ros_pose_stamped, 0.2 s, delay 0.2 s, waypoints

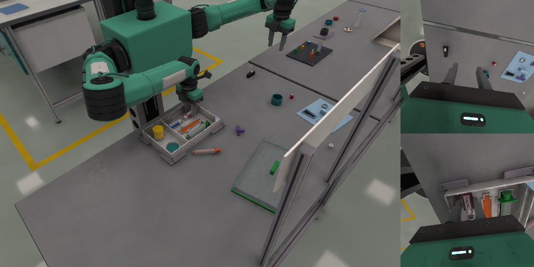R 351 -49 24, 1 0 -100, 100 1 1, 29. L 439 382 186, 0 0 -100, 100 1 0, 46. Base. Camera 1002 -592 749, -52 47 -71, 69 72 -3
right_pose: {position: {x: 0.3505, y: -0.0495, z: 0.0239}, orientation: {x: 0.704, y: 0.710, z: 0.002, w: 0.005}}
right_gripper: {position: 0.0285}
left_pose: {position: {x: 0.4392, y: 0.3824, z: 0.1860}, orientation: {x: 0.703, y: 0.711, z: 0.000, w: 0.000}}
left_gripper: {position: 0.0456}
base: {forward: 0.0000, left: 0.0000, turn_left: 0.000}

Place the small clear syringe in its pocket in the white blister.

right_pose: {position: {x: 0.3509, y: -0.0495, z: 0.0386}, orientation: {x: 0.704, y: 0.710, z: -0.004, w: -0.001}}
left_pose: {position: {x: 0.4393, y: 0.3825, z: 0.1860}, orientation: {x: 0.703, y: 0.712, z: 0.000, w: -0.001}}
base: {forward: 0.0002, left: 0.0004, turn_left: 0.000}
